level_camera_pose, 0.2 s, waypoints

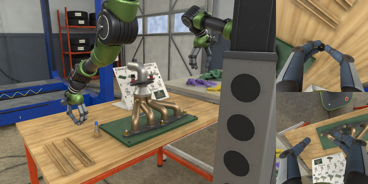R 308 132 1013, 0 100 0, -88 0 -47, 62, tips 0 -40 145, 12 39 146, -12 39 147. L -288 373 901, 9 100 -3, -91 10 40, 9, tips 0 14 144, 12 -10 146, -12 -15 146. Base. Camera 453, 0 25 97, 100 1 0
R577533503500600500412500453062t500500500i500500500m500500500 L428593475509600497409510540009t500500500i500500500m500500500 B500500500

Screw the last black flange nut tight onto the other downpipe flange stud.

R577533503500600500412499453063 L428592475509600497408510538000t500489496i500508497m500509497 B499500500
